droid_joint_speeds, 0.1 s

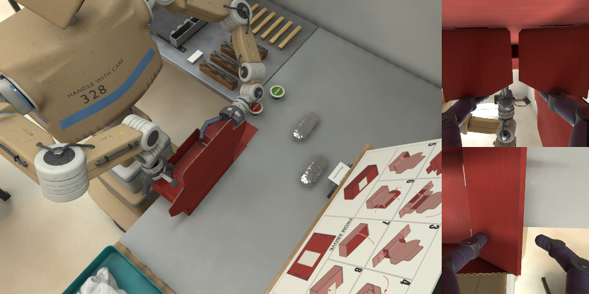R joints 103 3 -113 104 -69 5 -82, 333 -100 74, 1 -5 -100, 1 -100 5, 62, tips 0 -45 146, 0 33 147. L joints 43 50 -78 85 -17 48 -53, 360 128 80, 4 -99 -11, 100 5 -1, 64, tips 0 39 146, 0 -41 146. Torso joints 478. Base. Camera 736 -281 1070, -30 37 -88, 77 63 -1

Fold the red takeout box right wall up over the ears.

[0.02, 0.76, 0.41, 0.44, 0.12, -0.16, 1.28, 0.48, 0.000, 0.052, 0.003, 0.000, 0.000, 0.000, 0.00, 0.00, 0.00, -0.01, 0.00, 0.01, 0.00, 0.49, 0.000, 0.000, 0.000, 0.000, 0.000, 0.000, 0.000, 0.000, 0.000, 0.00]
